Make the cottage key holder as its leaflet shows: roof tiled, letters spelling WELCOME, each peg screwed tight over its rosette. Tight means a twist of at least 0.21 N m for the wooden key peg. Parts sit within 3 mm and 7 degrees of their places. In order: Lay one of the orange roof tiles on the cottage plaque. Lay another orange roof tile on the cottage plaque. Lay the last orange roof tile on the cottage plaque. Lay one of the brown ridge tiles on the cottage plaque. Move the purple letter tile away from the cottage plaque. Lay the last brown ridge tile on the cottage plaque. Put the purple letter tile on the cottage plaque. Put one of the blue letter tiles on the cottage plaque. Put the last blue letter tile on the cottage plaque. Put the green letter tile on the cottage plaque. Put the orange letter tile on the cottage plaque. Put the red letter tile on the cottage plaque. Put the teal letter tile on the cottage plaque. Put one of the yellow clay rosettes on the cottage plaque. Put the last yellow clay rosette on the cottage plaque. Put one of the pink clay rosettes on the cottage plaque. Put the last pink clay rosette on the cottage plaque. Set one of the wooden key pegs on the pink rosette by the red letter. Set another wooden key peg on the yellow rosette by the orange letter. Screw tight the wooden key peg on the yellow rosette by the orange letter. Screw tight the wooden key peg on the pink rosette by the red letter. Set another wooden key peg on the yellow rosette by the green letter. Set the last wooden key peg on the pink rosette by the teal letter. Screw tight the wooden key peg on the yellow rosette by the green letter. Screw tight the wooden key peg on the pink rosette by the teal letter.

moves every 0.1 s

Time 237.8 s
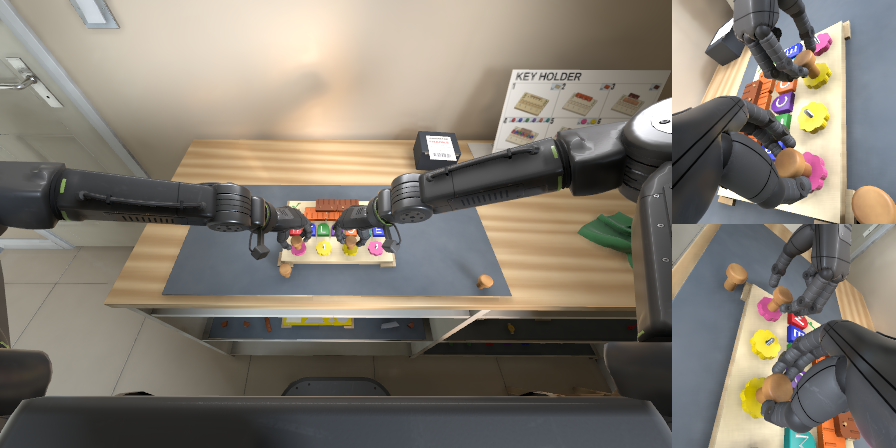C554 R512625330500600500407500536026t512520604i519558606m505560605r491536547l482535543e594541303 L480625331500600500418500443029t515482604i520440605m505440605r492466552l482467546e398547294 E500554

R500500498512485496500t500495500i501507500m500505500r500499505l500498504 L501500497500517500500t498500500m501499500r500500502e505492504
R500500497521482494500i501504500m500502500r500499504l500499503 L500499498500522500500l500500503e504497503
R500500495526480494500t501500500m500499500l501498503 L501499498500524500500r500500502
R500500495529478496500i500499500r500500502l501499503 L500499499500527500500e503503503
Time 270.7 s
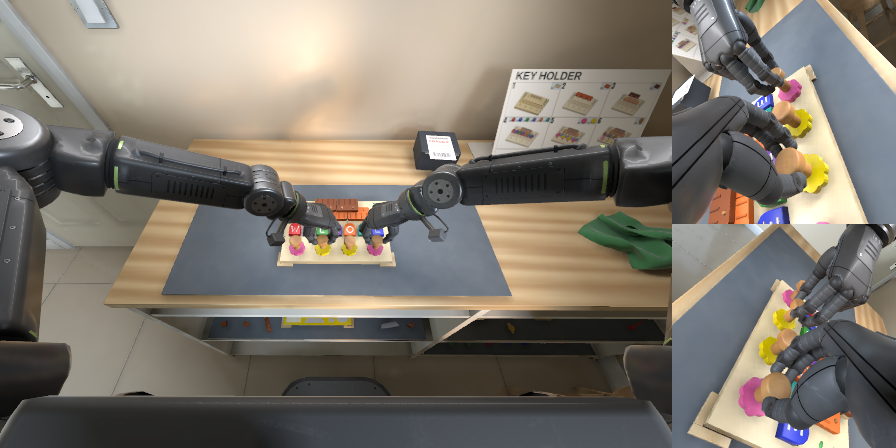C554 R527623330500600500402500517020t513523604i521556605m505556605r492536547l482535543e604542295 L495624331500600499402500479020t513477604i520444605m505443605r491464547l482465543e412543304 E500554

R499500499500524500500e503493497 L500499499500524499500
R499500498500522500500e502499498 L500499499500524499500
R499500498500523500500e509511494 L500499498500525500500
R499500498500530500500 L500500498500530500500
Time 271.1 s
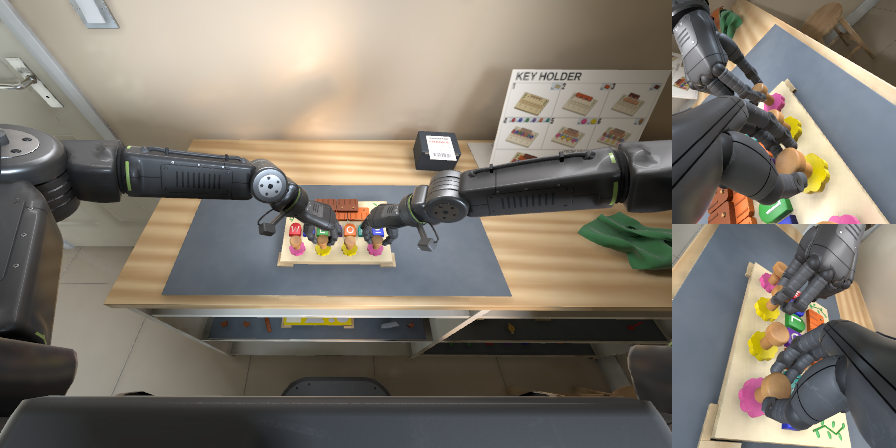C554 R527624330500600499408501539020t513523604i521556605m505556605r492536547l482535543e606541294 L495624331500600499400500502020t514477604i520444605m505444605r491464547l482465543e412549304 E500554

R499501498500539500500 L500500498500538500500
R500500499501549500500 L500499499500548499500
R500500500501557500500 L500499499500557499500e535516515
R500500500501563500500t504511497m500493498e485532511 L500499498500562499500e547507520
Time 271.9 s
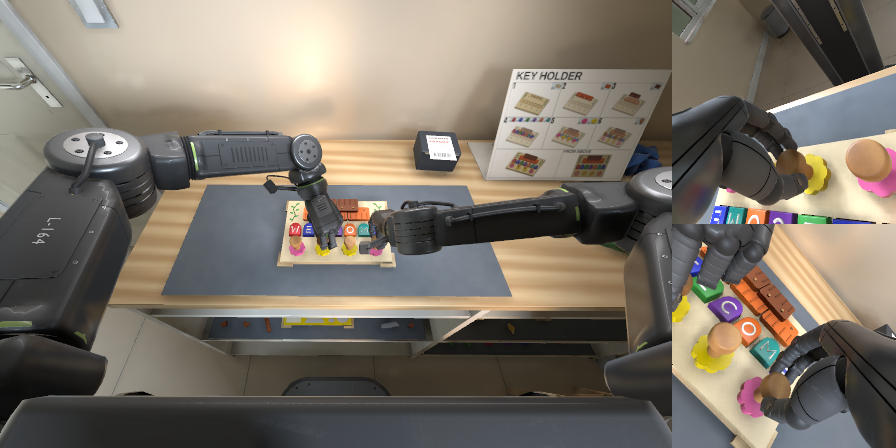C554 R527623330500600500486500599020t514523604i521555605m505556605r492536547l482535543e603558296 L495624330500600499450501587020t514478604i520445605m505444605r491464547l482465543e430555311 E500554

hold
hold
R500500499500495500500t500511497i499494499m500496498 L500499498501495501500t499488496i499504499
R500500499500488500500t500505499i499497499m500498499 L500500498501487501500t500494499i500502500m500502499
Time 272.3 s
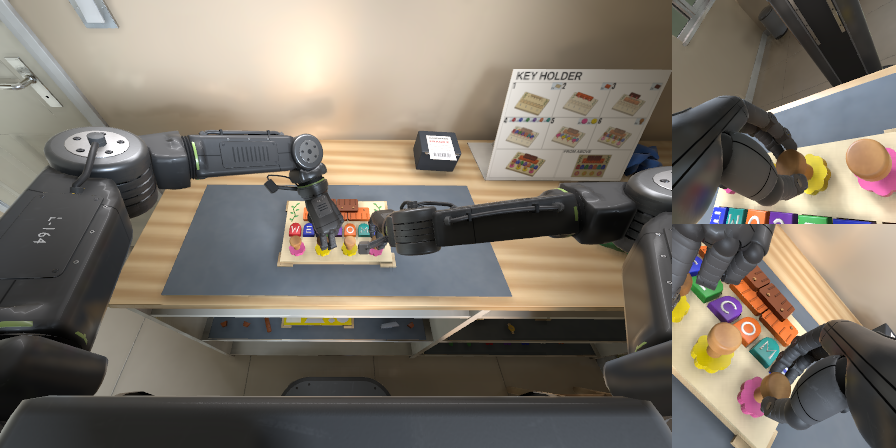C554 R527623330500600500485500599020t513523604i521556605m505556605r492536547l482535543e603558296 L495624330500600500450500587021t513478604i520445604m506444605r491464547l482465543e430555311 E500554

R500500499500468500500t500499500i500501500m500501500 L500500499501468501500t501500500i500499500m500499500e477495493
R500500499500450500500t500499500 L500500499501450500500t501500500
R500501498499439500500t500498500i500502500m500502500e515470488 L500500499501440500500t501501500i500498500m500498500e459486485
R500500498500438501500t500498500i500502500m500502500 L499499499501439499500t501501500i500498500m500498500
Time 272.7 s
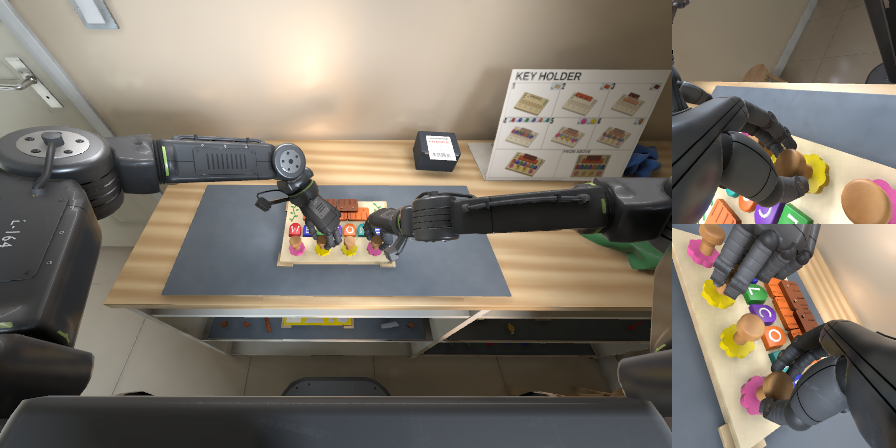C554 R527624330502600499437502577025t514521604i521558605m504559605r492536547l482535543e608553292 L495624331498600500413498550025t513481605i520444605m506442605r491464547l482465543e421553308 E500554

R500498499500446501500e496464503 L499498499500446499500t500501500i500498500m500498500e475474488
R500497501501455502500e492475506 L499498499501454498500t500501500
R500497502501462502500e494489505 L500499499501461499500m500499500r500500501l500500501
R500498502501466501500 L500499499501465499500m500499500r500501503l500500502e505465499
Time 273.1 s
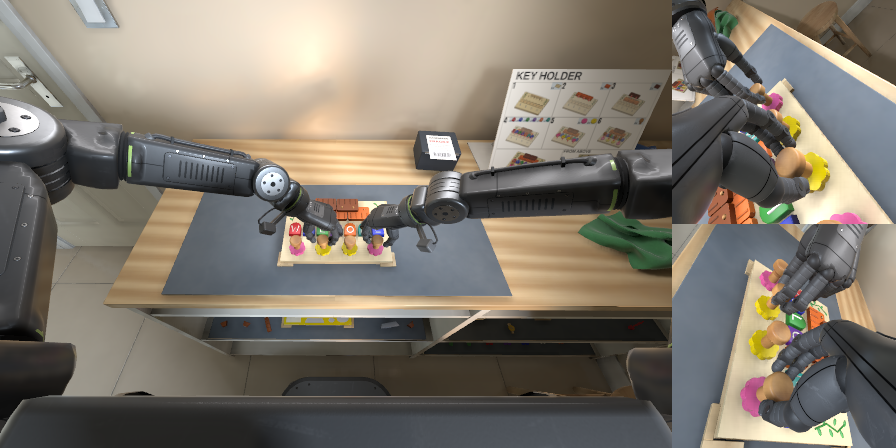C554 R528624330501600500407501536027t514520604i521559605m504560605r492536547l482535543e607544293 L495624331499600500400499499028t513481605i520442605m506441605r491464547l482465543e415543306 E500554

R500499500500469501500 L500499499501469499500e513464501
R499499499500471501500t499499500r500500503l501498502 L500499498500472499500r500502502e514471501
R499499499500469501500m501501500l500499504 L500499496499471499500r500500502l500500501e497499498
R499499499500464501500i499501500r500497504 L501499496499466500500r500500501e479532494
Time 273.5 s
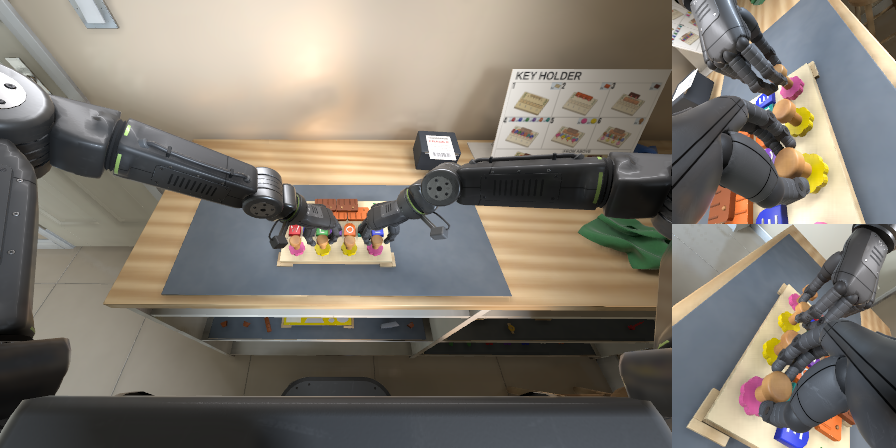C554 R527624330501600500400501507027t513519604i521559605m505560605r492536549l482533545e606548294 L495624330499600500404499472028t513482605i520442605m506440605r492466550l481465545e418533306 E500554

R499500499500454500500r500498505l500500502 L500499498500455500500i500499501r500500502l500500501e472554492
R498499499500443500500r500500503l500500503 L499498502502443500500l500500501
R499499499500434500500r500501503e460513527 L499498503503434499500e501548502
R499499499499429501500r500500502e449503532 L499498503503428499500e522533511
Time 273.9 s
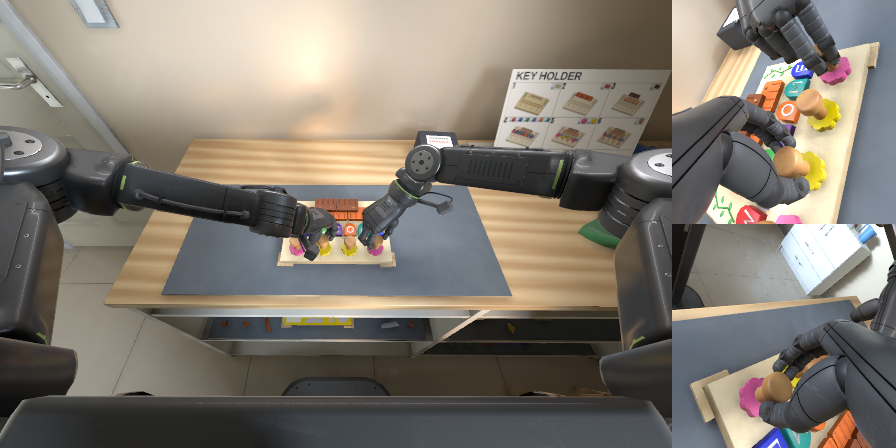C554 R527624330501600500413501451029t513519604i520560605m505560605r492535554l482533548e600554300 L495624330498600498434497425030t513482605i520440606m506439605r492466552l481465546e412550304 E500554

R500499499499441501500l500500501e453494527 L500498501503440499500m499502500e530516515
R499499499499463500500 L500498500503462499500m500501500l500501500
Lr500500502l500500501
Rl501500501 L500499498l501502503
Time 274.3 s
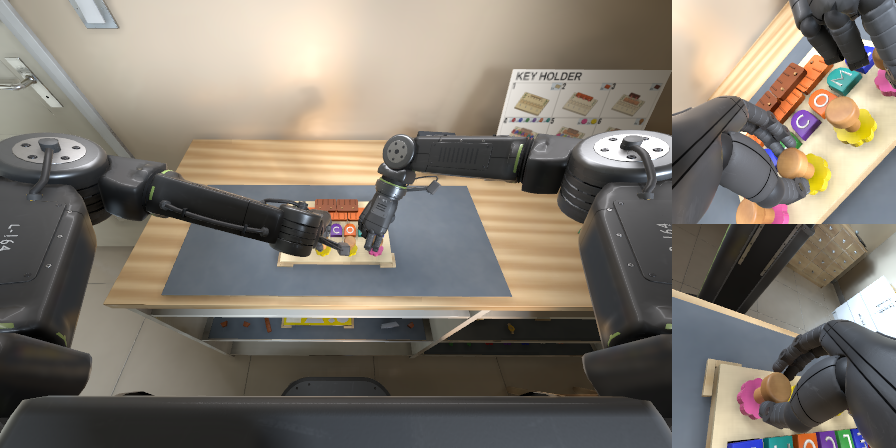C554 R527624330500600499449499414029t513519604i520560605m505560605r492534555l482533549e588553306 L495624331500600500481500402029t513482605i520440606m506440605r492466553l481466547e419554307 E500554

Lm500499500
L500500499500500501500r500500501l501501502
Rt500503500i500497500m500497500 L500500499500501501500t499496500i500504500m500504500r500501502l500500501
R500500499501503500500t500504500i500496500m500495500 L500500499500503501500t499494500i500506500m500505500l500500501
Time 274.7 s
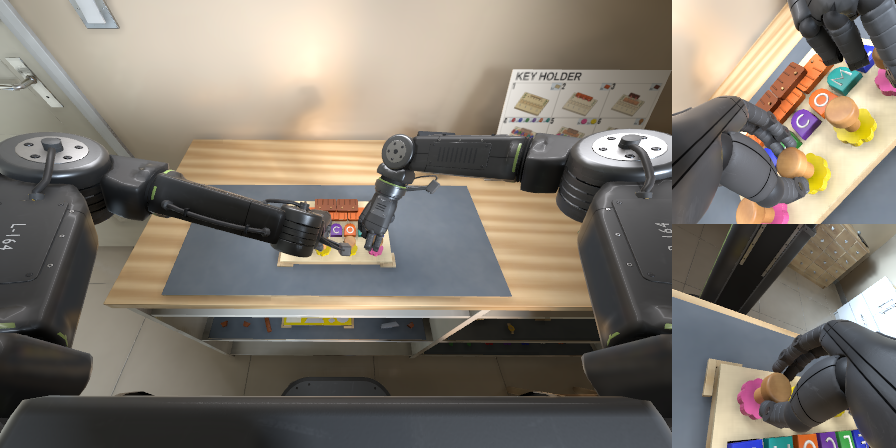C554 R527624330500600499449499414028t513519604i520560605m505560605r492534555l482533550e588553307 L495624331500600500481500402028t513481605i520441606m506440605r492466555l482467549e419554308 E500554

R500500499502510500500t500504500i500496500 L500499499499510500500i500506500m500505500r500500501
R500499499502528500500t500499500i500495500m500495500 L500500498499528500500t500499500i499502500m500501500e483487493
R501499499501546500500t500501500i500499500m500499500e532494483 L500500498499546500500t501494498i499504498m500503498r500500499
R501499499500560500500t501507499i500498499m500498499r500500499l500500499 L499500498499559500500t501488497i499506498m499505498r500500497l501500498
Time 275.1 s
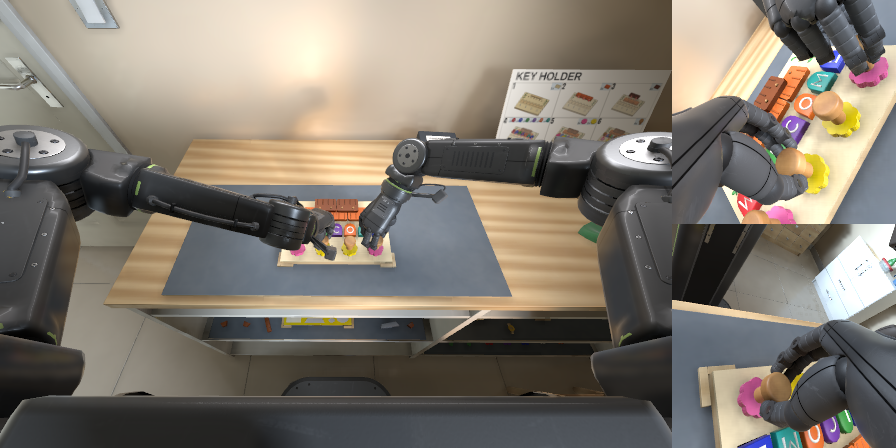C554 R527624330501600501424501435024t513520605i520556606m506557606r492534555l482533550e593552304 L495624330499600500451499413022t513478605i520443606m506443605r492466555l482467550e416551306 E500554

R501499499500564501500t501513497i499496499m500496498r500500497l500500498e537486476 L499500498499563500500t501486496i499508497m499507497e486478491
R500499499500559501500t501513496i499494498m499493497 L499499498499558499500i499509498e502461498
R500499499501551502500t502512497l501500498 L499499498499550498500t500489497r500500498l501500498e517458504
R500499498501540502500t502512497i499492498m499492497r500500498l501500498 L499498500500539498500t501489497m501508498r500500498e522462506
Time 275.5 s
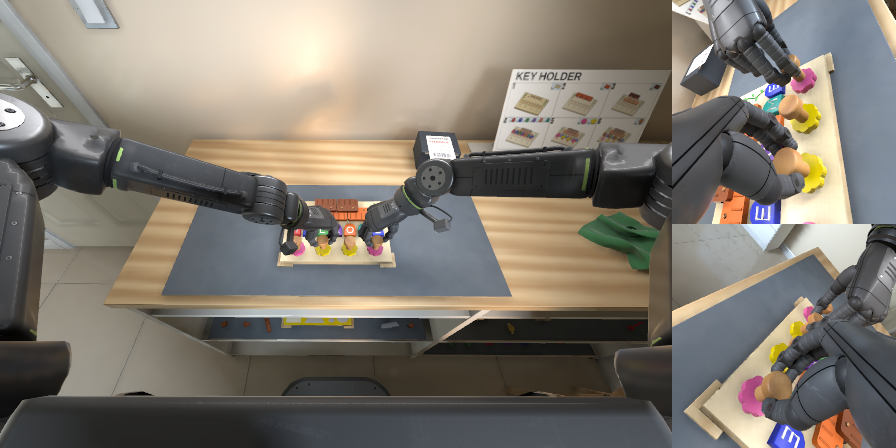C554 R527624330501600501400501494021t513523604i520556605m505556605r492534552l482533547e603547297 L495624330498600499408498460020t511476604i520444605m504442605r492466552l483467547e414540304 E500554

R500498498501532502500m500493498r500500498e507484493 L499498501501530499500r500500498l500500498e509489503
R500498498500527501500t501512497r500500498l500500498e503489496 L500498501501526499500
R499499499500526500500e504493496 L500499499500525499500r500500498l500500498
R499499498500526500500r500500498l500500498e503499497 L500499498499526499500
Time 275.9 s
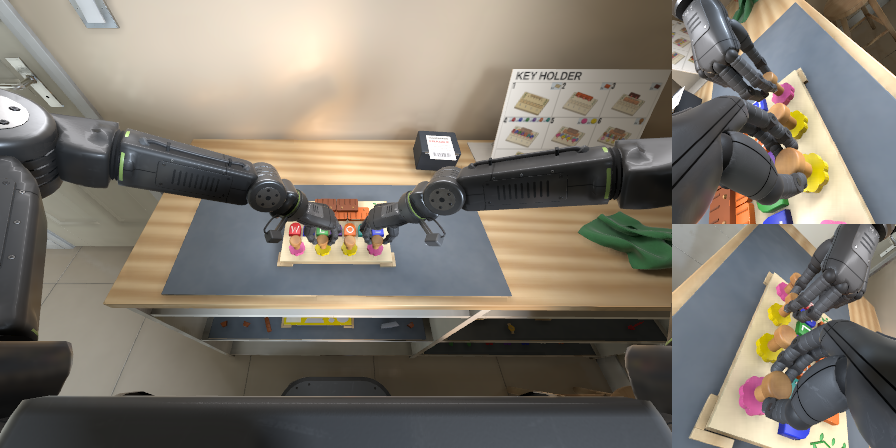C554 R527624330501600501403501526021t512523604i520556605m505556605r492534550l482533545e605541295 L495624331499600500401499489021t513477604i521445606m505443605r492467550l482467545e415540305 E500554

R499499498500526500500e508511494 L500499498499527499500
R499499498500530501500 L500499498500531499500r500499498l500499499
R500499498500536501500r500501498l500501499 L500499498500536499500
R500499498500545500500 L500499498500544499500
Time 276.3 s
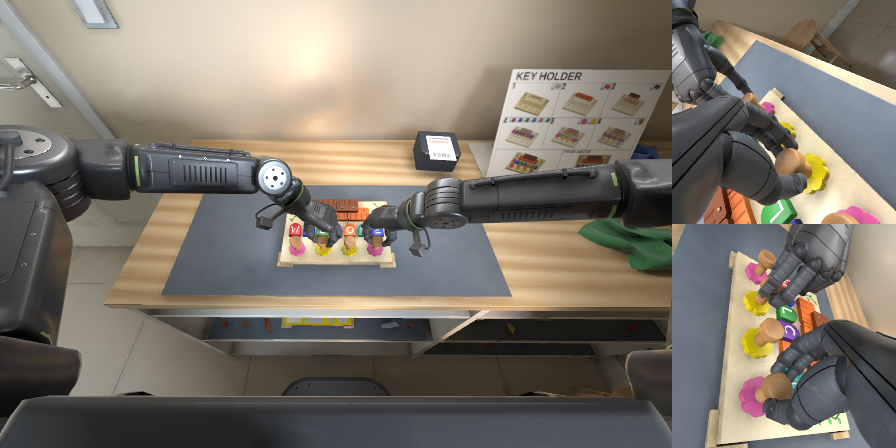C554 R527624330501600500414501552020t511523604i520556605m505556605r492534549l482534544e608546292 L495624330499600500402499518021t513477604i521445606m505444605r492466548l482466544e413550305 E500554

R500499499501554500500 L500499498500552500500e528521512
R500499500501561500500 L500499499500559500500e543512518
R500499500502564501500e478527517 L500498499499562500500e551503519
R500499499502550501500t504512497r499501499l500501499 L500498498499549500500i498506498r500499499l500499499
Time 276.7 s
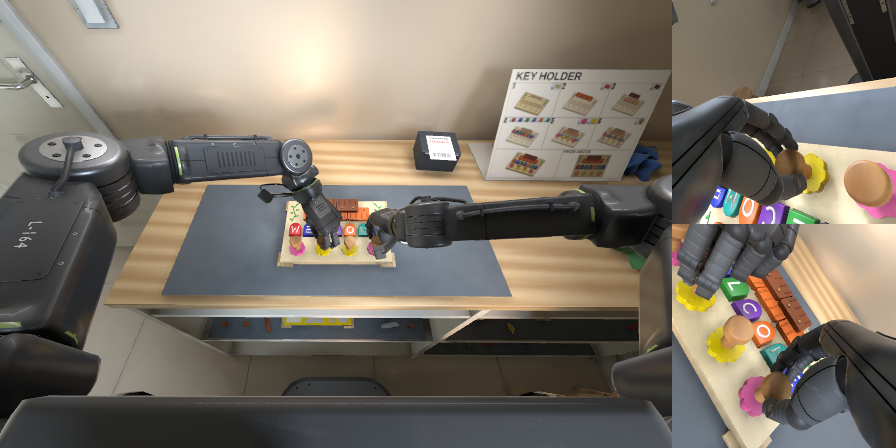C554 R527624330500600499469501595021t512523604i520556605m505556605r492535547l482535543e607557293 L495624330499600500437500577021t513478604i520445605m505444605r492466548l482466544e424555309 E500554

R500499499502530501500
L500499498500512500500
hold
R500499499500501499500 Lt499486496m500505498r499499499
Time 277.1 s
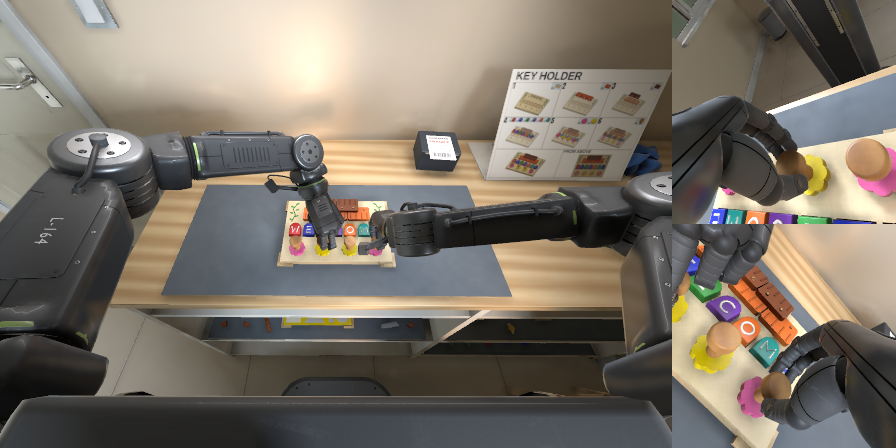C554 R527624330500600501486499599021t513522604i520556605m505555605r491536547l482535543e604559296 L495624330500600499451501587021t513479605i519446605m505445605r492465547l482465543e430556311 E500554

hold
hold
R500499499500495500500t501508498i499496499m500496499 L500499499501495500500t500491498i500503499m500503499e497496499
R500499499500488500500t500501500i500499500m500499500 L500499499502487500500t500499500i500501500m500501500
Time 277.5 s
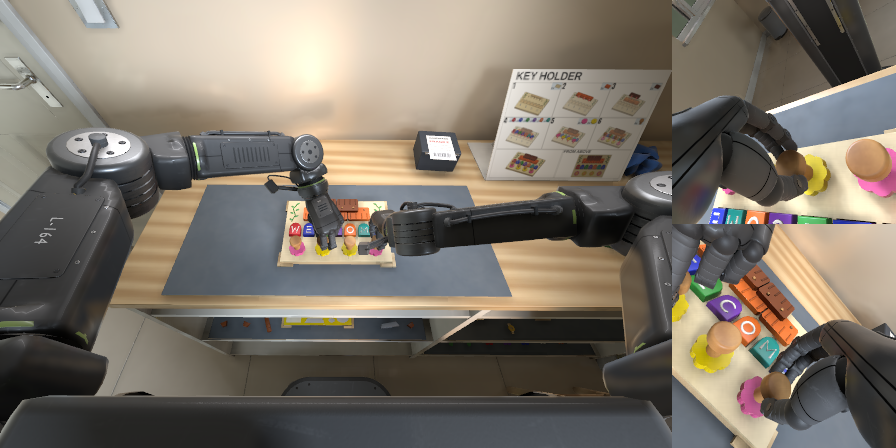C554 R527624330500600500484500599021t513522604i520556605m505555605r491536547l482535543e603559296 L495624330500600499449500586021t513479605i520446605m505445605r491464547l482465543e430556311 E500554

R500499498499468500500t500499500i500501500m500501500 L500499499502468501500t500501500i500499500m500499500
R500500498499450499500t500499500i500502500m500502500e519478486 L500499499502450501500t500501500i500498500m500498500e464490488
R499500497499439500500t500498500i500502500m500503500 L500499500501440500500t501501500i500498500m500498500
R499499498500438501500t500497500i500502500m500502500e509477493 L499499499501439499500t501502500i500497500m500497500e465478485
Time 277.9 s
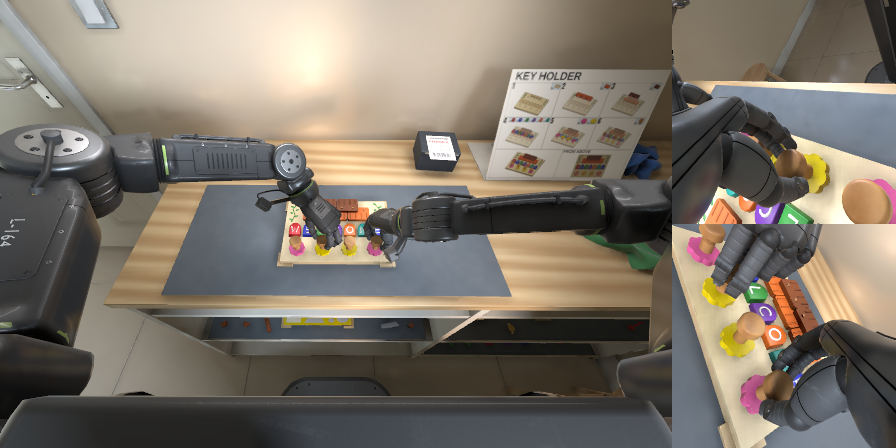C554 R527625330502600499437502577027t513520605i520559606m505559606r491536547l482535543e608554292 L495624331498600501413498550026t513481605i520443605m505442605r491464547l482465543e421552308 E500554

R500497499500446502500 L499499499500446498500
R500497501501455502500m500500499 L499499499500454498500
R501497502501462501500 L500498499501460498500i500498500m500499500r500500501l500501503
R500498501501465501500 L500499499501464499500t500499500r500502505e509460500
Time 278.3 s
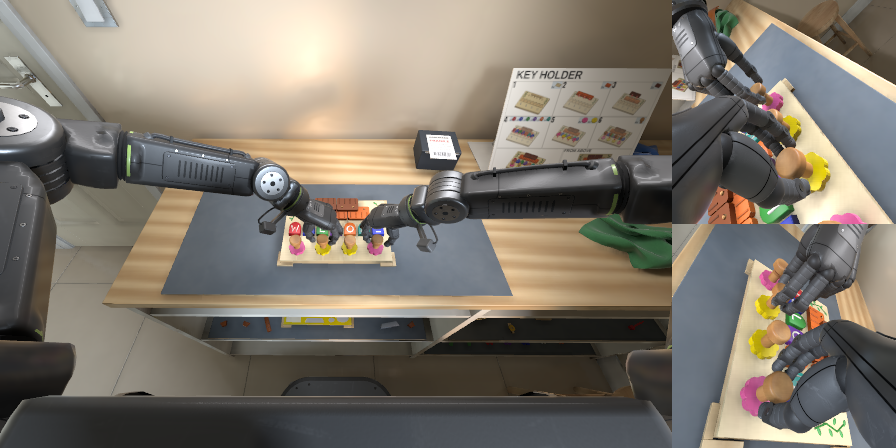C554 R527623330501600500408501540029t513518605i520560606m505560605r491536547l482535543e608546292 L495623331499600500400499504029t513483605i520441605m505440605r491464547l482465543e415542306 E500554

R499498500500469501500 L500499499501470499500r500501504l501502505e520457503
R499498499500473501500r500500503l500499503 L500499498500475499500r500501506l500500503e523461503
R499499499499474501500r500499503l500499502 L501499495499476500500l500500502
R500500499500468500500t500501500r500499506l501498505 L501499495499470500500t499500500r500501504l500500501
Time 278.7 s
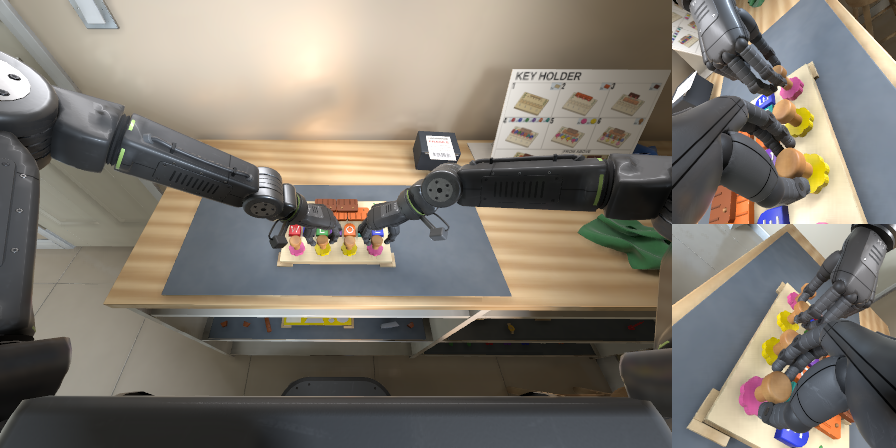C554 R527624330501600500400501505029t513518605i520560606m505560605r491535549l481534545e606548294 L495624330498600500405498470029t513482605i520440605m505440605r491466554l481467548e420531306 E500554

R499499499500458500500r500500504l500499502 L500499498500458500500r500500502l501501502
R498499499500446500500r500500502l501498503 L498499502502445499500
R498499498499437500500r500500502l501499502e464514525 L498498504503435499500
R499499498499431500500e452505531 L499497503503429499500e515541508
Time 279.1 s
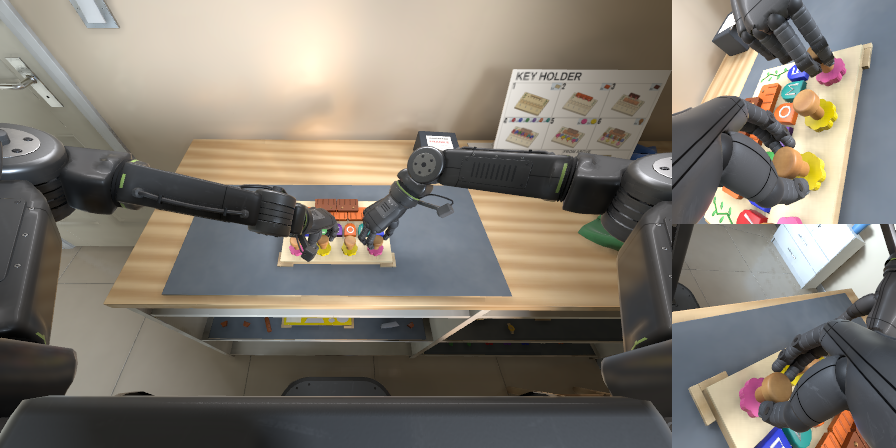C554 R528624330501600500410501456028t513519605i520560606m505560605r491534553l482532548e601555299 L496624330498600498430498428030t512482605i520440605m505439606r491466556l482467550e412549304 E500554

R500499499499436500500r500500502l500500501e449494531 L500497502503436499500e530522514
R500499499500456500500l500500501 L500498500503456499500
hold
R500499499r500499501 L500499498
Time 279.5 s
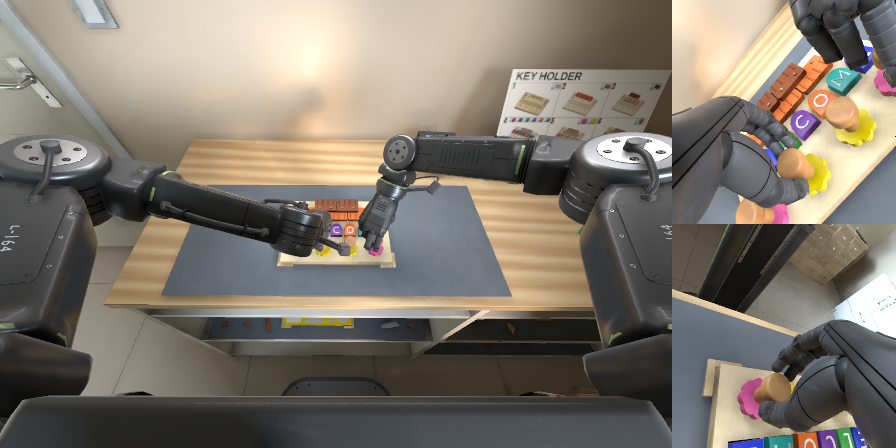C554 R527624330500600500447500415028t513519605i520560606m505560605r491534555l482532550e589554306 L495624330500600500480500402029t512482605i520440605m505440605r491466556l482468550e419555307 E500554

R500499499500498499500
hold
hold
R500500499500503500500t499502500i500497500m500499500e500497500 L500500500500503500500t500497500i500501500m500502500
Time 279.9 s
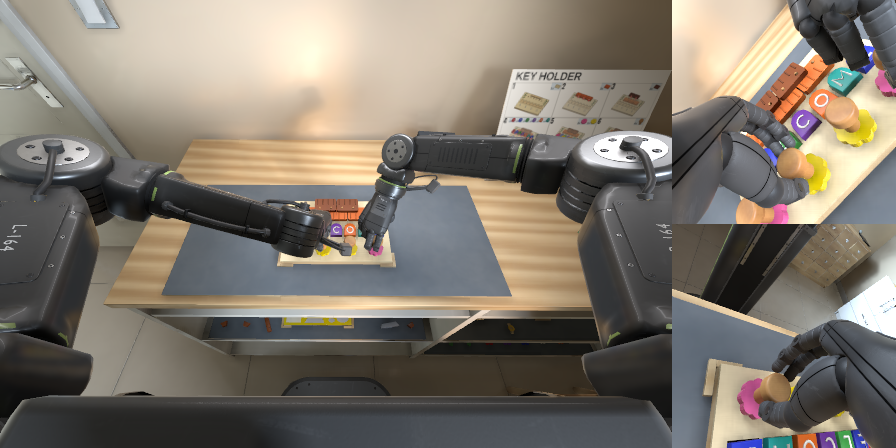C554 R527624330500600500449500414028t513519605i520560606m505560605r491533556l482532550e588554306 L495624330500600501482501402029t512482605i520440605m505440605r491466556l482468550e419555307 E500554

R500500499500509500500t499505500i500494500m500496500e503495499 L500500499499509500500t500494500i500505500m500505500
R500500499501526500500 L499500499499526501500t500494500m500505500e486487494
R500499499501545500500t500500499i499494500m500496501 L499500499499544501500t500499500i500505500m500505500
R500499499501559500500t500499500i499499500m500496501e539491478 L499500499499558500500t500497499i500501500m500502499e478470489
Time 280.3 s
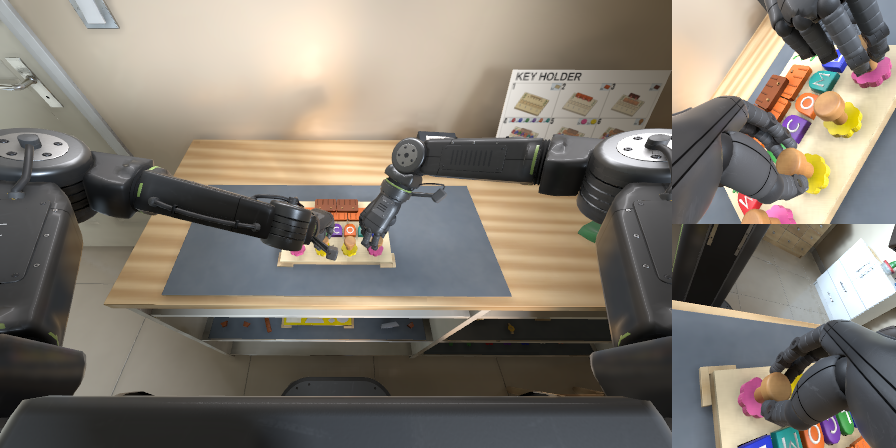C554 R527624330501600500425501434023t512520604i520555606m505556606r491533556l482532550e592552304 L495624331499600500453499412023t513479605i520443606m505444606r491466556l482468550e416552306 E500554

R500499499500564501500t501505499i499496499m500499499 L499500498499563500500t500491498i499503499m500503499r500500499l500500499
R500499500500559502500t501511498i499494498m500497498r500501498l500501499e530483479 L499499498499558499500t500486496i499506498m500505497r500500497l500500498e502458498
R501499500500552502500t502516496i499492497m500494497r500500497l501500498 L499499498499551499500t501486496i499508498m500508497l501500498e515458503
R501499499500541502500l501500498 L499498500500540498500m500509497l501499498e517468504
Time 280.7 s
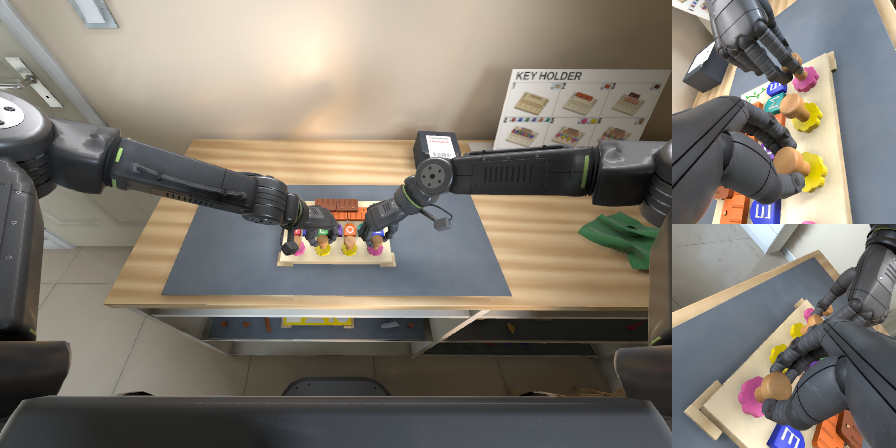C554 R527624330501600500401501486021t512522604i521555606m505556605r491534554l482533549e603546297 L495624330498600499412498453021t512476604i520443605m505442605r491466553l482467548e414540305 E500554

R500498499500532501500t502513497i498491498r500500498l501500498e506483494 L500498501500531498500t502489497r500500498l501499498e509488503
R500498499501527500500r500500498l500500498e503487496 L500498501501526499500r500500498
R499499499501526500500i498490497r500500498l500500498e502488497 L500498500500526499500t501488497r500500498l500500498
R499499498500527500500e501491498 L500498499500527499500
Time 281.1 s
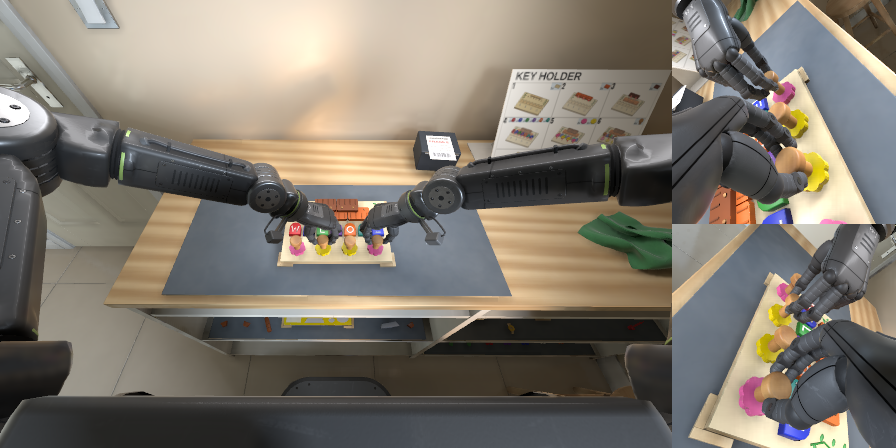C554 R527624331501600500402501521020t512523604i520556606m505556605r492534551l482533546e604540296 L495624331499600500401499484021t514477605i520443605m505443605r492466551l483467546e415539305 E500554

R499499498500527501500r500500498l500501498e506504495 L500499498499527499500r500500498l500500498
R499499497499530500500e513524491 L500499498500530499500
R499499498500535500500 L500499498500535500500
R500500498501544500500t504513497r500501498l500501499 L500499498500543500500t499487496r500499498l500499499
